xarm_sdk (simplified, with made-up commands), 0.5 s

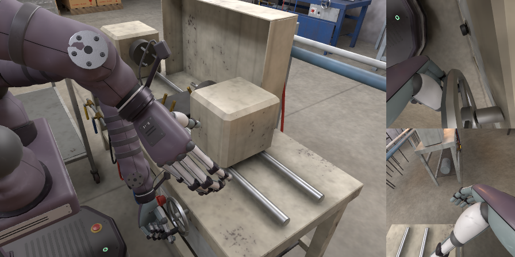R 419 -467 972, 73 4 -68, -19 -95 -25, 114, tips 15 -24 137, 21 109 141, 4 109 141, -13 110 136, -28 111 118. L 396 -320 512, 17 -89 -41, 24 -37 90, 0, tips 8 -41 137, 18 -37 135, 7 -36 73, -9 -33 65, -22 -32 59. Camera 176 -791 1301, 44 69 -57, 84 -54 0
right.set_servo_cartesian([418.7, -467.1, 971.6, -159.7, -43.3, -25.3])
right.set_gripper_position(850)
right.move_thumb(15.1, -24.4, 137.4)
right.move_index(21.1, 109.2, 140.6)
right.move_middle(3.9, 109.5, 140.5)
right.move_ring(-12.6, 110.0, 135.9)
right.move_little(-28.1, 111.1, 118.2)
left.set_servo_cartesian([396.4, -320.0, 512.0, 114.6, 8.6, 14.8])
left.set_gripper_position(0)
left.move_thumb(7.7, -41.5, 136.7)
left.move_index(17.7, -37.0, 134.8)
left.move_middle(6.9, -35.5, 73.0)
left.move_ring(-8.9, -32.6, 65.2)
left.move_little(-22.2, -31.8, 59.2)

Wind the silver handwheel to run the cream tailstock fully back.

right.set_servo_cartesian([418.8, -466.3, 971.9, -159.8, -43.3, -25.2])
left.set_servo_cartesian([394.7, -354.5, 518.8, 114.7, 8.7, 14.9])
left.move_thumb(19.6, -73.8, 119.3)
left.move_index(22.2, -14.3, 118.7)
left.move_middle(7.0, -37.4, 66.4)
left.move_ring(-9.0, -34.9, 59.0)
left.move_little(-22.3, -34.0, 53.1)
